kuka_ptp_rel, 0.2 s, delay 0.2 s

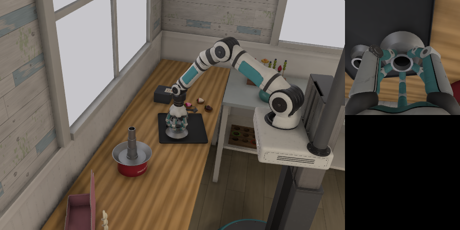R joints 36 63 82 0 35 -75, 547 -352 848, 0 0 -100, 78 63 0, 46, tips 0 -33 146, 29 -10 146, 17 24 146, -18 25 146, -31 -10 146. Torso joints 813. Base. Camera 418 1352 2004, 8 -84 -53, -99 -12 5

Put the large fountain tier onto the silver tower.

PTP_REL {A1 -2.33, A2 -4.86, A3 2.19, A4 0.02, A5 2.64, A6 0.13}
GRIP(30.8)
